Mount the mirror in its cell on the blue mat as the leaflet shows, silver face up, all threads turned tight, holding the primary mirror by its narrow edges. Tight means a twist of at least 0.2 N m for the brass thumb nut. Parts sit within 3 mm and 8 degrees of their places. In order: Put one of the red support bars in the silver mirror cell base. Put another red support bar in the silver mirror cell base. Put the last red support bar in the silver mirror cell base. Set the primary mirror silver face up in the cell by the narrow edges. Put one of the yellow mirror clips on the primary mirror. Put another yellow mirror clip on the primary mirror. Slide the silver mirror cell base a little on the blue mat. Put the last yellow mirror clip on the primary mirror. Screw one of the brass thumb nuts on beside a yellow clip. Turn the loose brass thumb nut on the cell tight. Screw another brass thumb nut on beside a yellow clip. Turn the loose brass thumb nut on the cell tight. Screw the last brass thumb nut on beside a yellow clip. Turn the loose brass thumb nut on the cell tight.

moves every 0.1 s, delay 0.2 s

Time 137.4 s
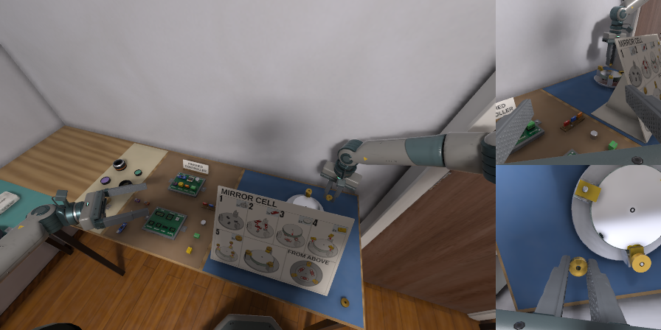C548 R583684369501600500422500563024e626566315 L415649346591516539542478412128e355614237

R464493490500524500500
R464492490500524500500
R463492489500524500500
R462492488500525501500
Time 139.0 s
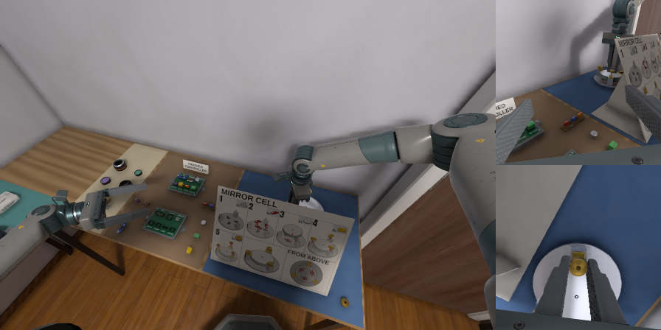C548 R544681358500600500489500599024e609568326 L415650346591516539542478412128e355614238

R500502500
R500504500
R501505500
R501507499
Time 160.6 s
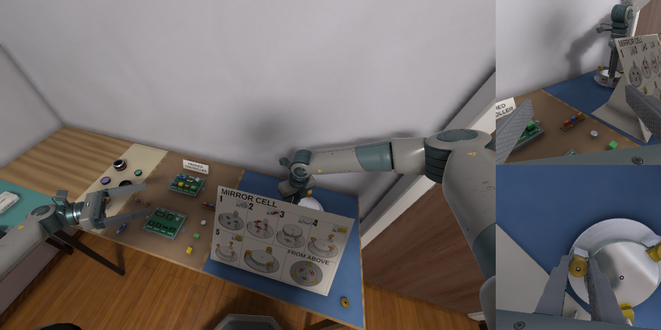C548 R544686358501600500597499523024e610577323 L415650346591516539542478412128e355614237

R500500498501566500500
R500500498501566500500e502512495
R500500498500566501500
R500500498500566501500
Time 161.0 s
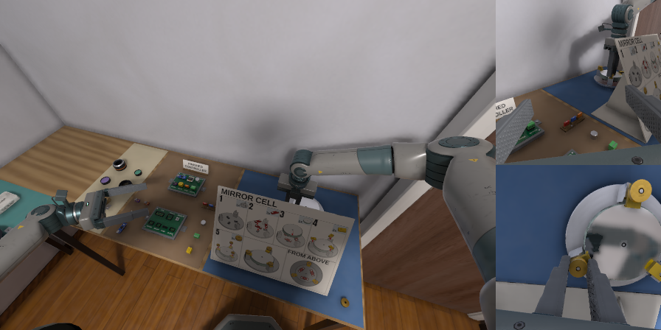C548 R544686358501600501587499451024e611580322 L415649346591516539542478412128e355614237

R499500498500567501500
R499500499501567501500e501513495
R499500499501560501510
R499500499500525500508
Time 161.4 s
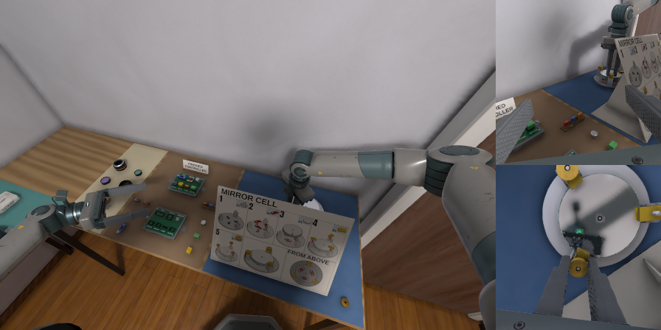C548 R544686358501600500530500404024e612585320 L415649346591516539542478412128e355614237

R500500499500484500500
R501499499499452500500
R502499499500438500500e496487507
R501499499500435500500
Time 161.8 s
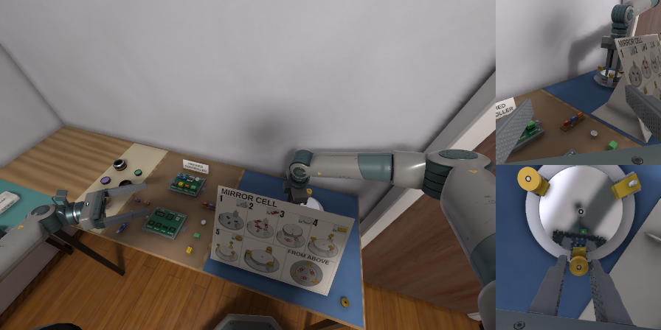C548 R544686358501600500525500403032e612585319 L415649346591516539542478412128e355614238

R501499499500434500500
R500499499499434500500
R501498499499434500500e494488507
R501499499499434500500
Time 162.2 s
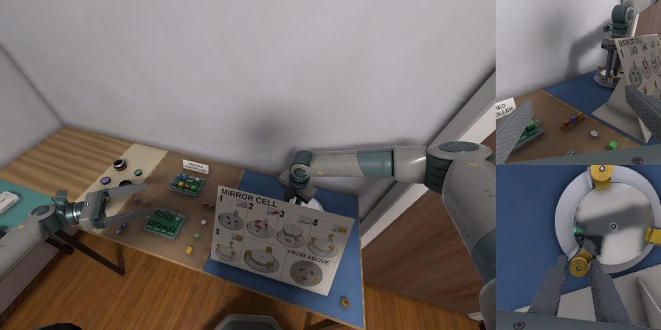C548 R544686358501600500584500445032e611581322 L415649346591516539542478412128e355614238

R501499499500434500500
R501499499500434500500e496489505
R501499499500433500500
R501499499500433500500
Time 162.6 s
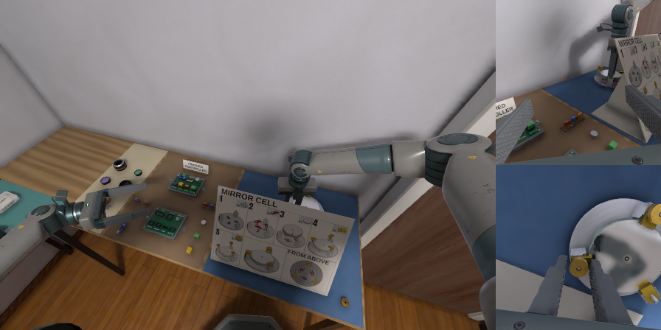C548 R544686358501600500599499517032e610577323 L415650346591516539542478412128e355614238

R501500499499434500500e493489506
R501499499499434500500
R501499499499434500500
R500499499499434500500
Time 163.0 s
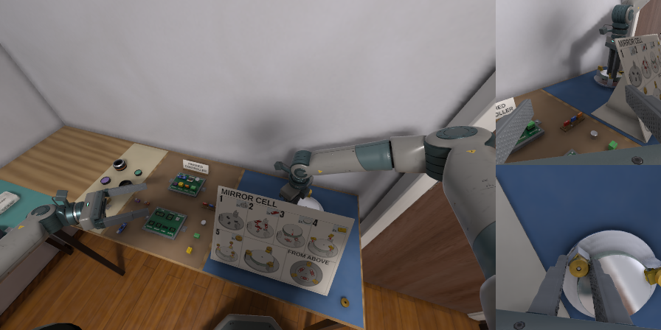C548 R544686358501600500560499580032e608573325 L415650346591516539542478412128e355614238

R500499499500441500468
R500499499500475500500e496496503
R501499499500515500500
R501499499500547500500
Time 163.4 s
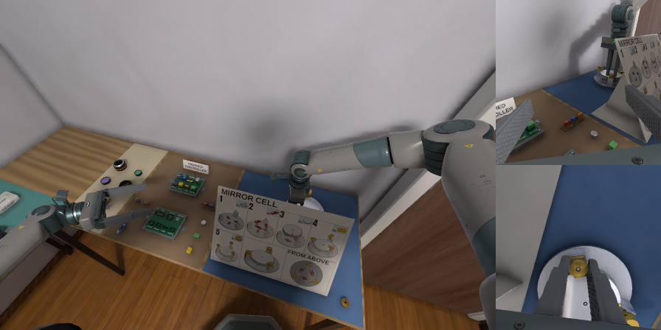C548 R544686358501600500501500600024e607571326 L415650346591516539542478412128e355614238

R501499499501561500500
R501499499501566500500e503510496
R501499499501566500500
R501499499501566500500
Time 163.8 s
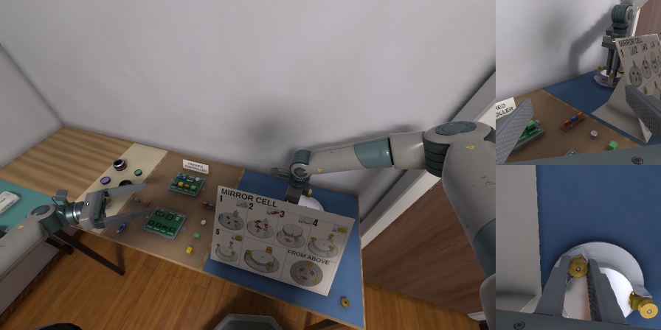C548 R544686358501600500556500583024e608573325 L415649346591516539542478412128e355614237

R501499498501566500500e503510496
R501499498501566500500
R500499498501567500500
R500499498501567500500
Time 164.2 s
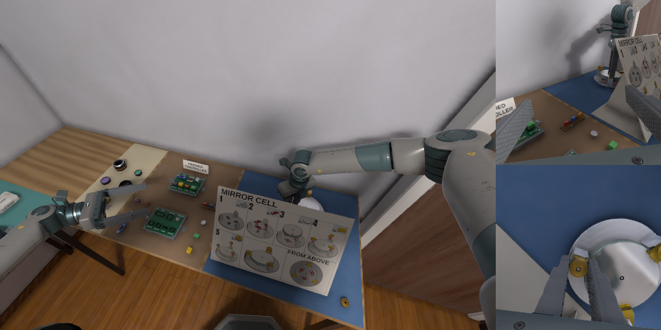C548 R544686358501600500597499523024e610577323 L415650346591516539542478412128e355614237

R500499498501566500500e501512496
R500499498501566500500
R500500498501566501500
R500500498500566501500e502512495
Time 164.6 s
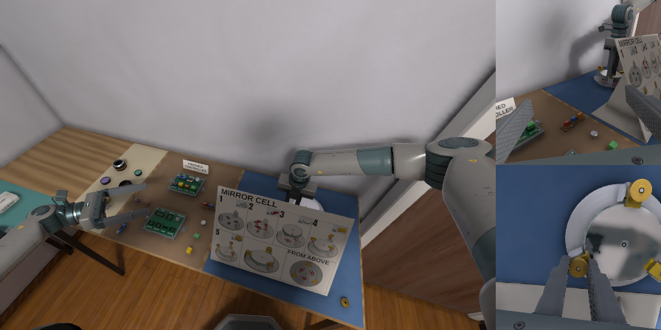C548 R544686358501600500587499451024e611580322 L415650346591516539542478412128e355614237

R500500498500566501500
R499500499500566501500
R499500499501563501500
R499500499501546500500
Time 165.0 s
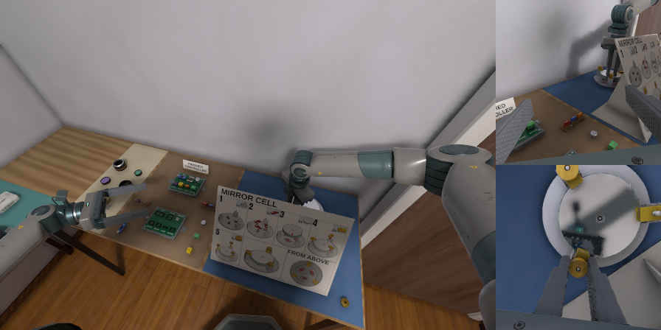C548 R545686358501600500530500405024e612584320 L415650346591516539542478412128e355614238

hold
hold
R499499499500502501500
hold
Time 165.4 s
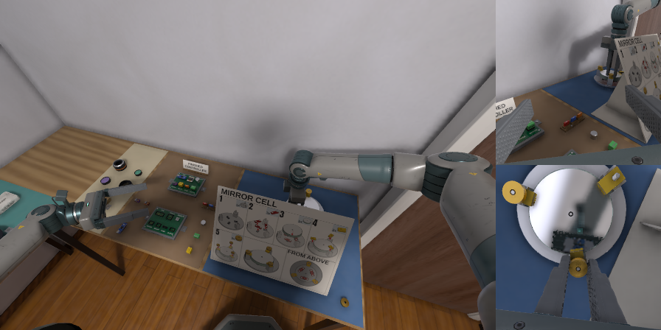C548 R544686358501600500490500400024e612587319 L415650346591516539542478412128e355614238

hold
hold
R499499499500479501510e498493504
R499499499500458501508
R499499499500442500500
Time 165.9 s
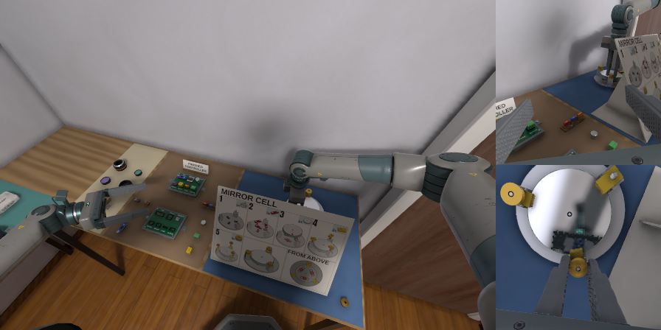C548 R545686358501600500490500401024e612587319 L415650346591516539542478412128e355614238

R499500499500436500500
R499500499499434500500
R499500499499433500500e495487507
R501499499499434500500
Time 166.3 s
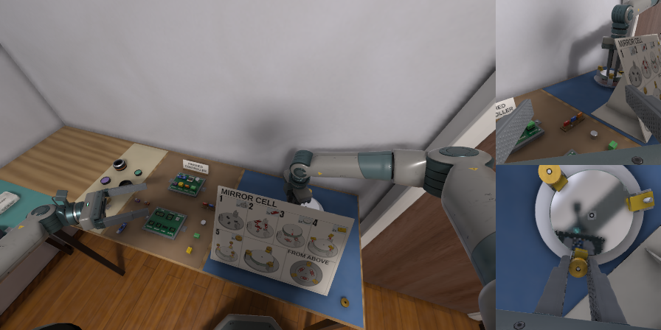C548 R544686358501600501548500413032e611583321 L415649346591516539542478412128e355614238

R501498499500435500500
R501499499500435500500
R501499499500435500500e495488506
R501499499499435500500
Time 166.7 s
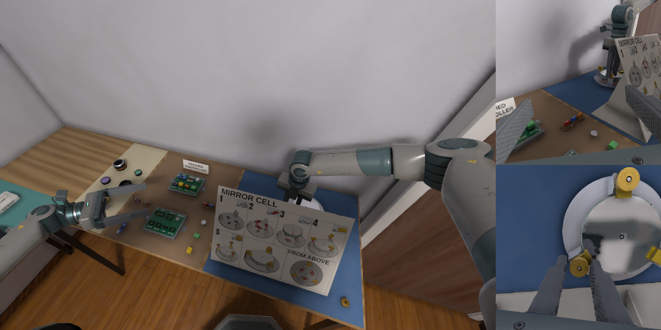C548 R544686358501600500595499469032e610579322 L415649346591516539542478412128e355614237

R501499499499435500500
R501499499499435500500
R501499499499434500500e495490505
R501499499499434500500
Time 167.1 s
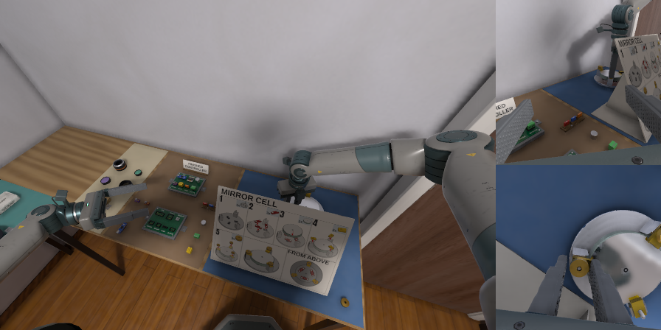C548 R544686358501600500591499541032e609575324 L415650346591516539542478412128e355614238

R501499499500441500468
R500499499500476500500
R501499499500516500500e499502500
R501499499500547501500
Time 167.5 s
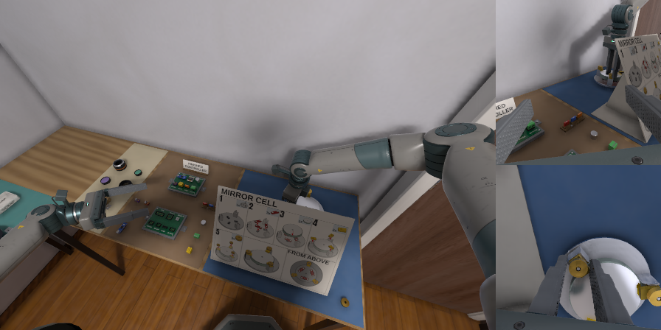C548 R544686358501600500543499590024e608573325 L415649346591516539542478412128e355614237

R501499499501560501500
R501499499501564500500e503510496
R501499499501565500500
R500499499500565500500
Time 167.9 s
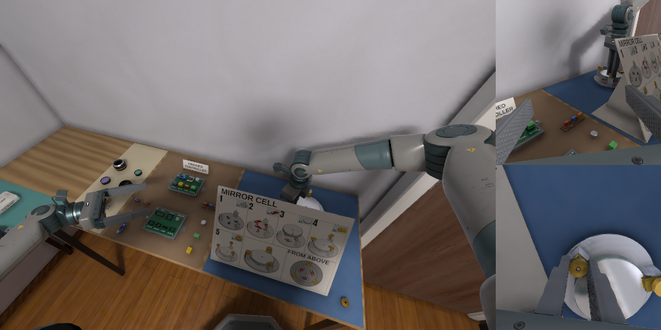C548 R544686358501600500579499562024e609575324 L415649346591516539542478412128e355614237

R500499499500566500500e502511496
R500499499501565500500
R500499499501565500500
R500500499501565500500e502511495
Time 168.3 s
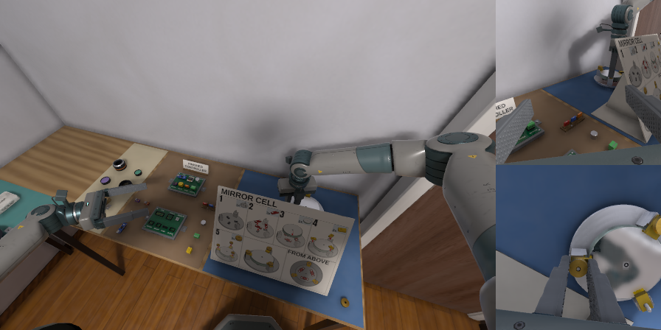C548 R544686358501600500600499492024e610578323 L415649346591516539542478412128e355614237

R500500499501566501500
R500500499501566501500
R500500499501565501500
R500500499500565501500e501513495
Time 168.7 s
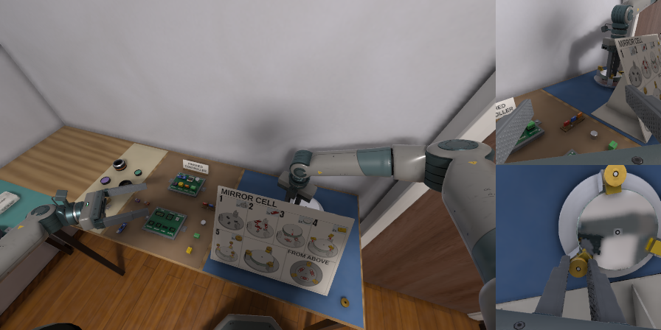C548 R544686358501600500569499427024e611582321 L415650346591516539542478412128e355614238

R500500499500558501510
R500500499500524500508
R500500499500485500500
R501499499500454500500
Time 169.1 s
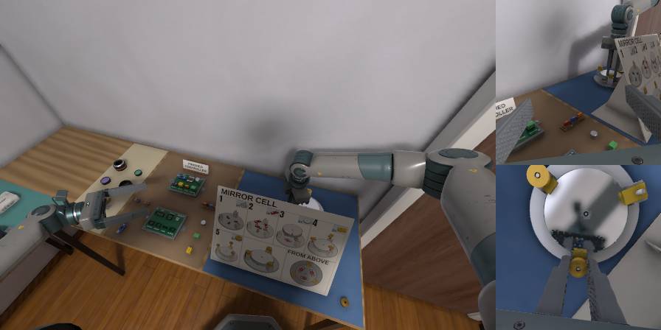C548 R544686358501600500506500400034e612586319 L415650346591516539542478412128e355614238

R501499499500440500500e496487507
R501499499500436500500
R501499499500435500500
R500499499499435500500
